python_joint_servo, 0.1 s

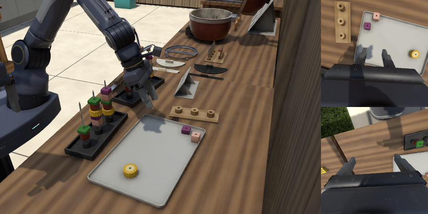R joints -10 12 7 90 -21 85 20, 422 -201 252, 0 0 -100, 0 100 0, 110. L joints -1 31 10 89 -46 47 -135, 590 207 134, 40 8 -91, 21 -98 0, 42. Torso joints 458. Base. Camera 1011 -494 627, -41 74 -54, 88 48 0
right.servo_j([-0.170, 0.201, 0.119, 1.570, -0.361, 1.481, 0.341])
right.gripper.move(0.110)
left.servo_j([-0.023, 0.539, 0.173, 1.559, -0.797, 0.824, -2.363])
left.gripper.move(0.042)
torso.move(0.458)
base.move(0.000, 0.000, 0.000)

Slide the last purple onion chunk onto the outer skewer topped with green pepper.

right.servo_j([-0.170, 0.201, 0.119, 1.569, -0.360, 1.482, 0.341])
left.servo_j([0.038, 0.672, 0.164, 1.392, -0.794, 0.809, -2.439])
